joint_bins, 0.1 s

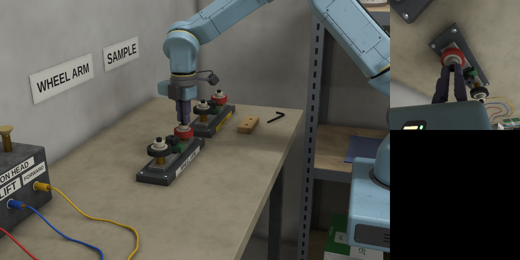R joints 9 37 27 91 -38 67 -62, 601 85 943, 0 0 -100, -93 37 0, 10. Torso joints 467. Camera 190 1119 1337, 33 -87 -36, -94 -34 -3

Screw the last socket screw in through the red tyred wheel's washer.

122 127 119 128 136 126 165 0 128
